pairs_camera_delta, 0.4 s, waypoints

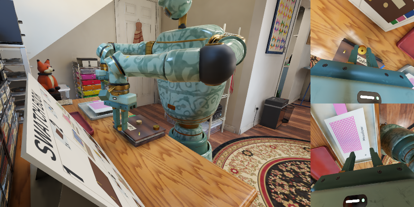R -261 -66 866, -1 95 30, 79 -17 58, 44. L -123 79 556, -3 95 30, -85 -18 49, 24. Base. Camera 317, 2 -95 -31

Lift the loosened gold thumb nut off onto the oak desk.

R: position x=+0 y=+0 z=+0 | L: position x=-27 y=+39 z=+12 rotation rx=-0.1 ry=-0.2 rz=+0.5 grip=-24 | base forward=+0 left=+0 turn_left=+0.0
